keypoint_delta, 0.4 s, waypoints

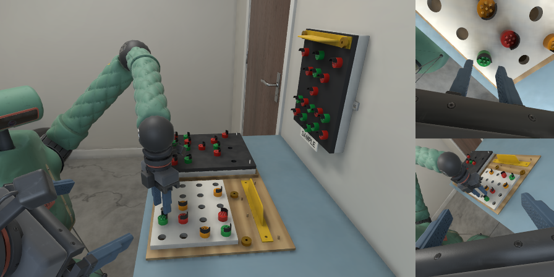R -155 251 305, 34 40 85, 78 37 -49, 110. L -120 478 621, 1 100 0, 65 0 -76, 37. Base. Camera 561, 0 41 91, 100 -1 0

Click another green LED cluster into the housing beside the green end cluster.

R500500500 L500544501498499499499499499 B500500500
